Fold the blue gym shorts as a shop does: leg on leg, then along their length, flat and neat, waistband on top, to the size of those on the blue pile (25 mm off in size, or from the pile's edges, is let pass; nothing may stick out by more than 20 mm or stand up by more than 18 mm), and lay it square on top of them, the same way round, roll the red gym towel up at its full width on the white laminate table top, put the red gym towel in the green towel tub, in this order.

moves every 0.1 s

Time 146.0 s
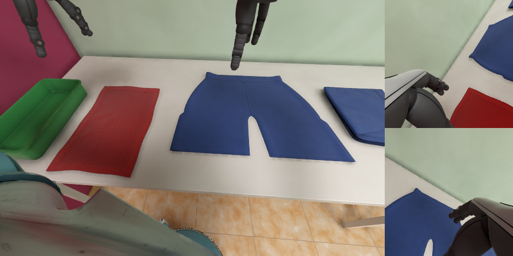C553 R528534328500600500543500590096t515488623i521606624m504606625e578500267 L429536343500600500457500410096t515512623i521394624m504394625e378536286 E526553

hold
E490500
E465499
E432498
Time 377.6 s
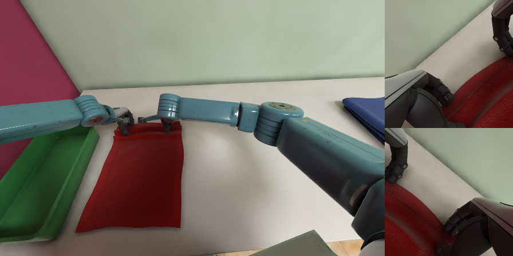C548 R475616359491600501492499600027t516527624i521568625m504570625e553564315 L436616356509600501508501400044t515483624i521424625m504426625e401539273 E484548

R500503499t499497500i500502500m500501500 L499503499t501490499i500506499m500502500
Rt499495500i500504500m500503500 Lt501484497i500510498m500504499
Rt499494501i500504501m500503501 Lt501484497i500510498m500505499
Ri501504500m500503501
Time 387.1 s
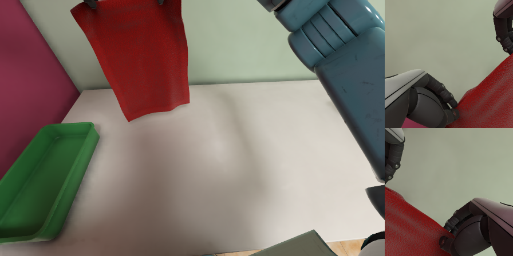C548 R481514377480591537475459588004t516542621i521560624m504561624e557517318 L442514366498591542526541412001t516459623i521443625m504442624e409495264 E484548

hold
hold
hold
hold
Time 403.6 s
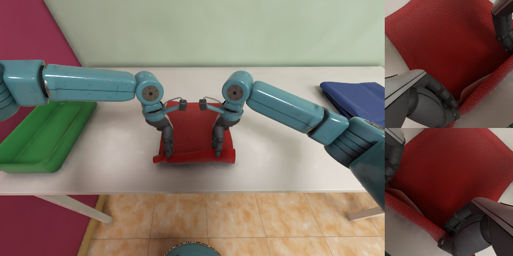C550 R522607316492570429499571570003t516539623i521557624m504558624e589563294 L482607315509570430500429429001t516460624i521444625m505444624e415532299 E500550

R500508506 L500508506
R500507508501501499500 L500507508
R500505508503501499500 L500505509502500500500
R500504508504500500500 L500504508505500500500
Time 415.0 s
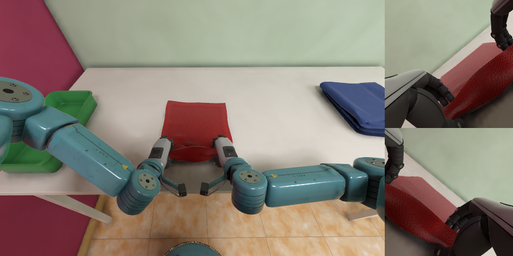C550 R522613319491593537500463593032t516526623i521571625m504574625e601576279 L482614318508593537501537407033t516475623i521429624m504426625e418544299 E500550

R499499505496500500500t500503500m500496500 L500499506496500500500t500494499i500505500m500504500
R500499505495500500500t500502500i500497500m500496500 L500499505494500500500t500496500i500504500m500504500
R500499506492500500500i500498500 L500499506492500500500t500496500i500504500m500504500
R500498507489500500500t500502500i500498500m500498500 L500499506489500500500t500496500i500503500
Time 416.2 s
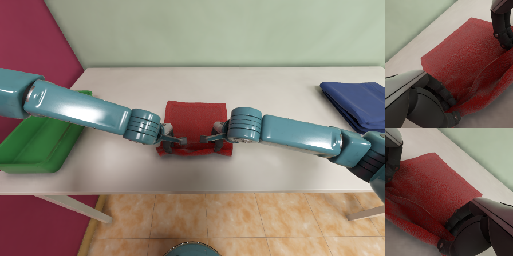C550 R522612325491598484500516599011t516537622i521561624m504564624e598566288 L482613324508598483501483401010t516464622i521441624m504437624e412530297 E500550

R500499507482500500500i500497500m500498500 L500500506483500500500m500502500e505493502
R500500507482500500500t500503499 L500500506483499500500t500498500i500502500e505498502
R500500507483500500500m500498500 L500500506483499500500i500501500e508501503
R500501506483500500500t500501500 L500500506483500499500
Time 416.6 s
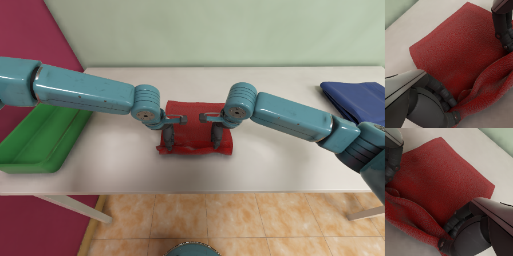C550 R522611327491591459500541591008t516538622i521560624m504562624e593563292 L482612326508591460502460409009t516464623i521442624m504439624e415528298 E500550

R500501506483500500500t500499501i499500500m500499500 L500501506482500499500t500499500m500501500
R500500506483500500500t499494502i500504501m500501501 L499501506482500500500t499500500i500500501
R500501506483500500500t499493502i500503502 L500500506483500500500t499501501i500499501m500500501
R500501505485500500500i500502501 L501500505484500500500
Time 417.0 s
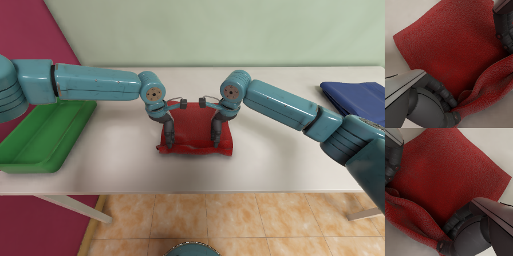C550 R522611328491577437500563578014t515533624i521563625m504562625e585562295 L482611328509578438501438422010t515465623i521441625m504439625e420533300 E500550

R500500503491500500500t500498500 L500501502490500500500t500501500
R500500501 Lm500501500
hold
hold
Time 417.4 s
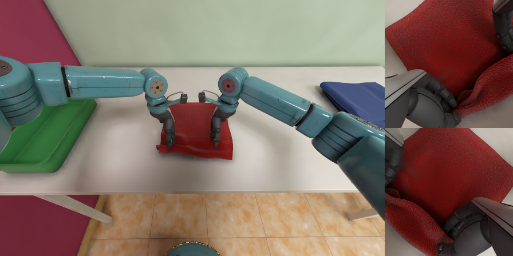C550 R522611329491572431499569572016t515531624i521563625m504562625e582562297 L482611328509572431501431428011t515466624i521441625m504440625e422535301 E500550

L500500501
hold
Rm500501500 L500500500501500500500
R500499500502500500500 L500499499503501500500t500502501i500498500m500499500
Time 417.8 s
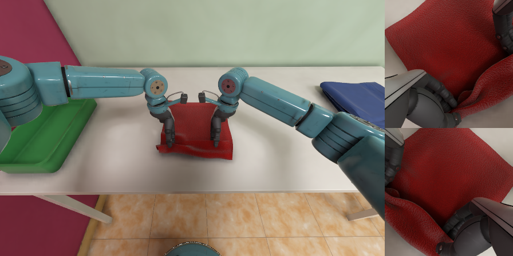C550 R522611329491572431500569573016t515531624i521563625m504562625e582562297 L482611328509572432501431427011t515466624i521441625m504440625e422535301 E500550

R500499500505500500500t500498500i500502500m500502500 L500499499506501500500t500504501i500495500m500496500
R500498500507500500500m500502500 L500498499509500500500t500504500
R501497500509500500500t500496500i500504500m500504500 L500498498512500500500t500505500i500495500m500495500e491486497
R501496500511499500500e512496497 L500497498514500500500
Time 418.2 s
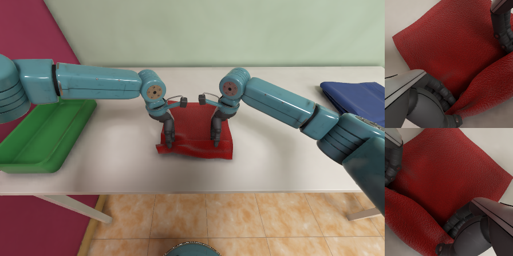C550 R522610329491579439500561579021t515529624i521565625m504565625e586562295 L482611328509580441501441419020t515470624i521436625m504436625e419531300 E500550

R500497499512499500500t500495500i500504500m500504500 L500497498514500500500t500504500i500496500m500496500
R500496499512500500500t500497500 L500496498515500500500t500503500
R500497498513500500500t500497500i500502500m500502500 L500496497515500500500t500503500i500497500m500497500
R501496498514500500500 L500496497514500500500
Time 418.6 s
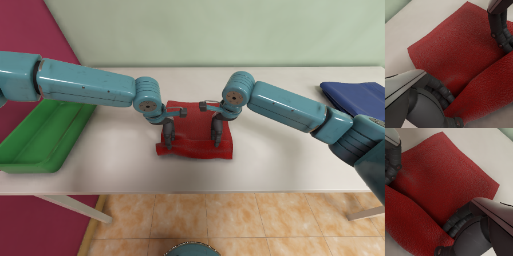C550 R523609330492589454499546589029t515525624i521569625m504569625e591561294 L482610328508591460501460408028t515474624i521432625m504431625e416526298 E500550

R501495497515500500500i500501500m500501500 L500496496513500500500t500502500i500498500
R501495497515500500500 L500495496513500500500
R501495496515500500500t501499500i500501500m500501500 L500495496513500500500t500502500m500499500
R500495495514500500500i500501500 L500495496513500500500
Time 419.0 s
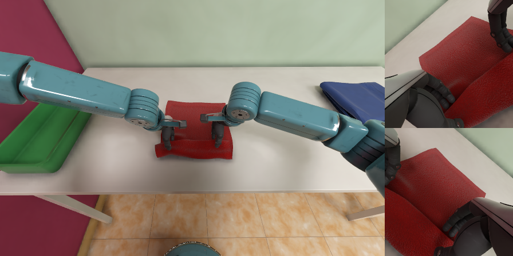C550 R523607329492596475499525597031t515524624i521570625m504570625e596562291 L482608327509597479500479402031t515476624i521430625m504430625e413524297 E500550

R501496495514500500500t500499500i500501500m500501500 L501495495513500500500t500502500i500498500m500498500
R501497495515500500500i500501500 L501496494513500500500e500500500
R501498494515500500500t500498500i500502500m500502500 L500498493513500500500t500502500m500498500e502502501
R501499492515500500500 L500499493513500500500
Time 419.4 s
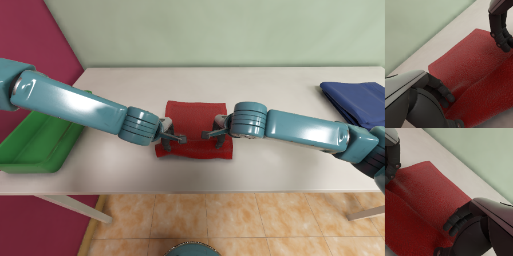C550 R523606328491600497499503600033t515523624i521571626m504571626e599564288 L482606325509600498500498400035t515478624i521428625m504428625e413524297 E500550

R503500488515500500500t500497500i500502500m500502500e508505493 L501501489514500500500t500502500i500498500m500498500
R504501482514500500500 L502501484514500500500
R504503477514500500500t500497501i500503500m500503500 L502501482514500500500t500502500i500497500m500498500
R504504477514500500500i500502500 L501502482514500500500
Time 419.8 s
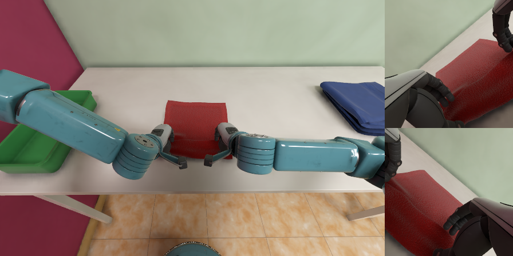C550 R525606321491598518499482598039t515520624i521574626m504573626e603567284 L483606320509598518501519402039t515480624i521426625m504426625e415529299 E500550

R503504481514500500500t500498500i500502500 L501503484515500500500t501502500e517516507
R502505486515500500500 L501504488515500501500
R501506491515500500500 L501505491515500501500
R501507493515500500500 L501507493515500500500e511532501
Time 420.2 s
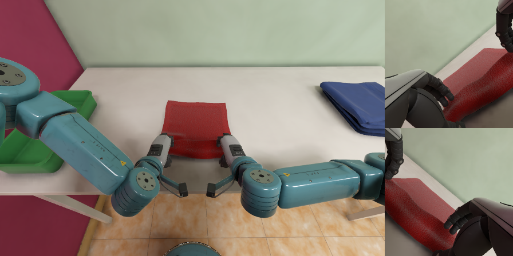C550 R526608316491592539499461592042t515518624i521575626m504575626e604573279 L483608315508591539500540408042t515481624i521425625m504425625e423537301 E500550

R501507495514500500500 L501508494514500500500m500499500e506536498
R501507496513500500500 L500508495513500500500e503534496
R500506497511500500500 L500507497510500500500e502528495
R500505498508500500500 L500506499507500500500e501520496
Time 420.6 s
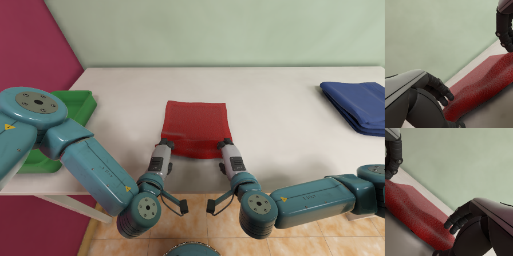C550 R526610314491583555499444583043t515518624i521575626m504575626e603578276 L483610314509583556500556417042t515482624i521425625m504424625e425551300 E500550

R500503499504500500500 L500504499505500500500e500512497
hold
hold
R500501500500500500500
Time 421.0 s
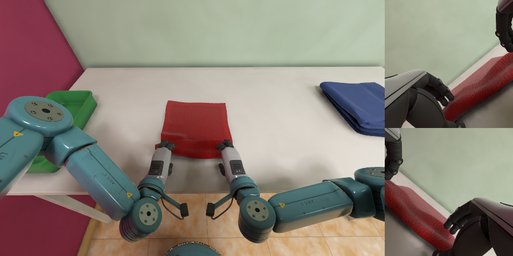C550 R526611314491581558499441581043t515518624i521575626m504575626e603579275 L483611314509580559500560420042t515482624i521425625m504424625e425555299 E500550

hold
hold
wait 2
L499500501
hold
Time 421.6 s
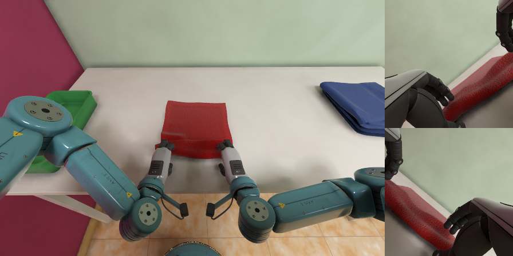C550 R526611314491581559499441581043t515518624i521575626m504575626e603579275 L483611314509580559500559420042t515482624i521425625m504424625e425555299 E500550

hold
hold
R500497502498500500500t500501500 L500498502497500500500
R499494505495500500500i500499500m500499500 L500495505494500500500t500499500i500501500m500502500e487495499
R499491508491500500500t501505499i500497499m500498499e500489511 L499491507491500500500t500497500i500502500e479494496
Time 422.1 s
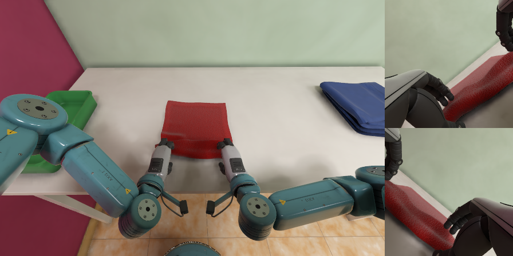C550 R526610315491582556499444583042t515518624i521575626m504575626e603578276 L483610315509583556500556417042t515481624i521425625m504425625e422553299 E500550

R499489510488501500500t500502500i500497500m500497500e500485513 L499488510488500500500t500498500i500501500e475491494
R499487513485501499500t500503500i500498500m500499500 L499487512485500500500
R498488514483500500500t500505500i500496500m500498500 L498488513484500501500t500495500i500503500m500502500
R497491514483500500500t500499500i500499500m500499500 L498491514483500500500t500498500m500503500
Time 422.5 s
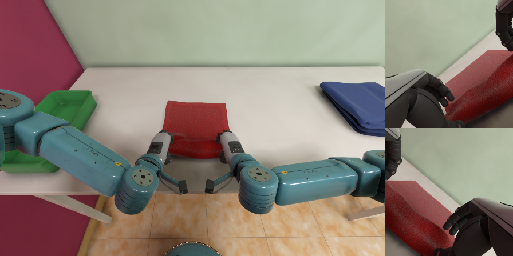C550 R525606319491592538499462593035t515522624i521572625m504573625e603571281 L482606319508592538500538407037t516479624i521427625m504427625e413547297 E500550

R498494515483500500500t500503500i500497500m500497500 L499494515482500500500t500498500i500501500m500502500
R497497516482500500500t500500501i500499500m500498500 L498496516482500500500i500500501m500502500
R498499517482500500500t500503500i500498500e495485512 L497498517482500500500t500499500i500501500m500501500e492481497
R497500517482500500500t499500500i501500500e494485512 L497499518482500500500t500495499i500504499m500502499e495482498
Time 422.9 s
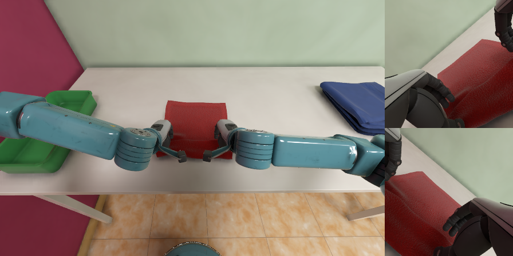C550 R524604325492599513500487599031t515524625i521569625m504570625e601565286 L482604325508599512500512401033t516477624i521428625m504429625e408539295 E500550

R497500518482500500500t500501500i501500500 L497499518483500500500t499500500i500501500m500501500e497486499
R497500517482500500500i500500501m500499500 L497500516483500499500t500497500i500502500m500501500e500489500
R498501515483500500500i499500500m501500500 L497500515482499499500t500501501i500500501
R498501512483500500500i499499500m500499500 L498500512482499500500t500499500i500501500
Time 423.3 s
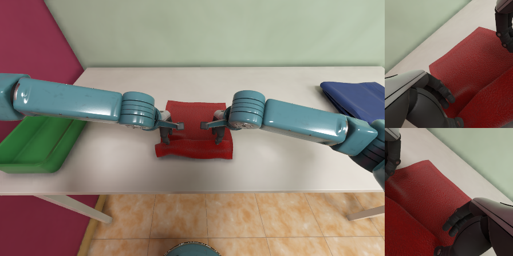C550 R523604331492599487500513599030t515525624i521569626m504570625e597560291 L480604331509599487501487401029t515474624i521431625m504431625e407533295 E500550

R499501509483500500500m500499500 L498501509483500500500t500495499i500504499m500502499
R499503506483500500500 L498502506483500500500t500501500i500501500m500501500
R499505505484500500500m500499500 L499505504482500500500t500502500i500499500m500499500
R499509504484500500500 L499508503482500500500i500499501m500500501
